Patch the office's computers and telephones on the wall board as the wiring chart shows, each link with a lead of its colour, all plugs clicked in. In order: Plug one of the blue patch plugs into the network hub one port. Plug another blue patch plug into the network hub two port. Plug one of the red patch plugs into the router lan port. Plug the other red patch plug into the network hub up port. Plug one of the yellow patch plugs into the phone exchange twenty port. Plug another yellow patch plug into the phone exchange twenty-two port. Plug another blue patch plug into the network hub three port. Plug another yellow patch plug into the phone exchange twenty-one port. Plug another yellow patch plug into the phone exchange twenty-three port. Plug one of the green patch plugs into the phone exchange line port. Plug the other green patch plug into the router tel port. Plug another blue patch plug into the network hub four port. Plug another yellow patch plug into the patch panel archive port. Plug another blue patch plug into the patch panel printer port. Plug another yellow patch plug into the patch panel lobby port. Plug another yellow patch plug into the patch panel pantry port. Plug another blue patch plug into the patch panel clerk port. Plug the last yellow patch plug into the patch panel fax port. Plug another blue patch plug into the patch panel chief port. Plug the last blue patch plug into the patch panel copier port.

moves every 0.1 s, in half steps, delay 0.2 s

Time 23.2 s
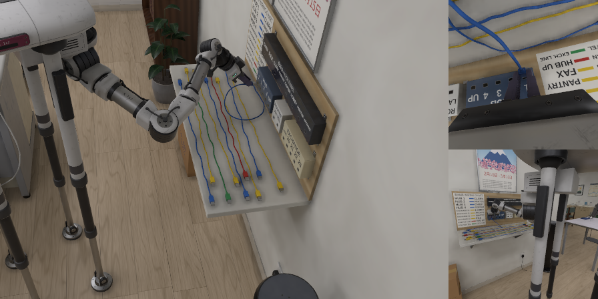C544 R546773628569571517475500597014e470759538

R500500500
hold
hold
R504500501
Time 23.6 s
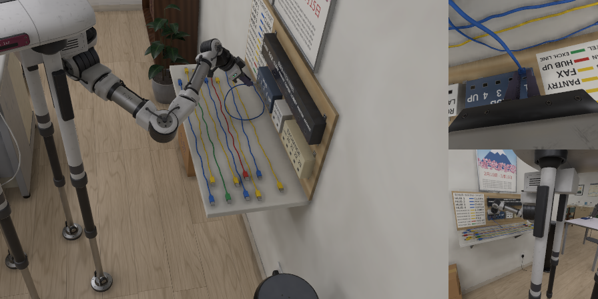C544 R546773628568571518475500597014e470759538

R508500502502502500500
R509500504
R512500502
R512498502
R510498502
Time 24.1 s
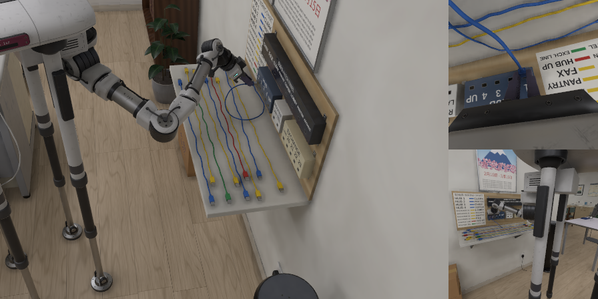C544 R547773628568571518475499597014e471759539

R510500502
R514500503e504492503
R516500503
R514500503
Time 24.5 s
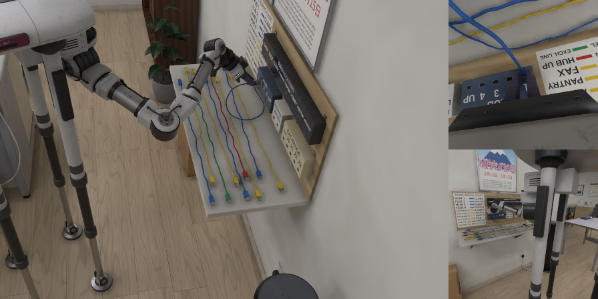C544 R549773628568571518475499597014e471758540

R518500504
R520500504
R516500503
hold
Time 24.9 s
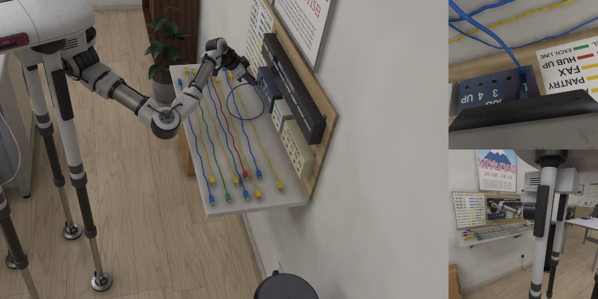C544 R550773629568572517476500597014e472757540

R508500502
R504500501
R500500500
R498500500
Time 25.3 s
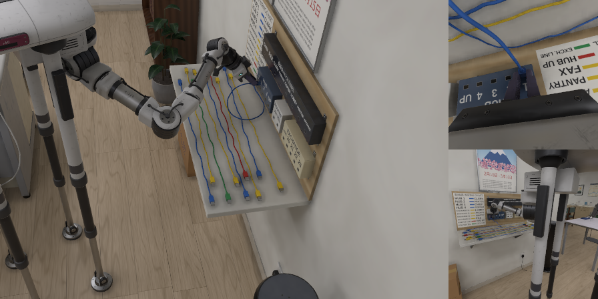C544 R551773629568572517475500597014e472757541

hold
hold
R498500500500500500513
hold
hold
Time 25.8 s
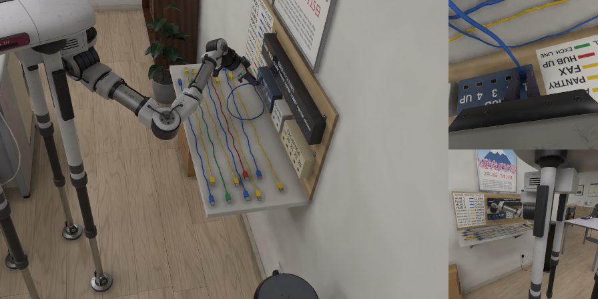C544 R551773629568571518475499597014e472758540

hold
hold
hold
R487486495
R475474485
